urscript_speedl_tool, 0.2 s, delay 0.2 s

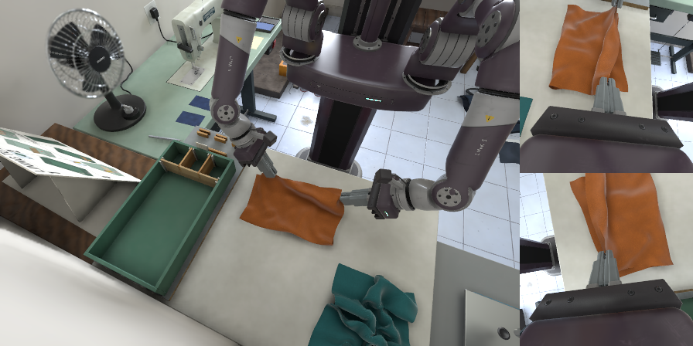R 5 595 388, 46 86 -24, -42 -3 -91, 2. L 201 595 301, -68 68 29, 41 2 91, 2. Base. Camera 657, -3 84 54, 100 4 0

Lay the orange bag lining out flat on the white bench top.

speedl(in_tool([0.108, 0.073, -0.168, -0.03, 0.06, 0.02]), a=5) # right
rq_move(255) # right
speedl(in_tool([0.145, -0.073, -0.131, 0.05, -0.02, -0.05]), a=5) # left
rq_move(255) # left
set_base([0.000, 0.000, 0.00])
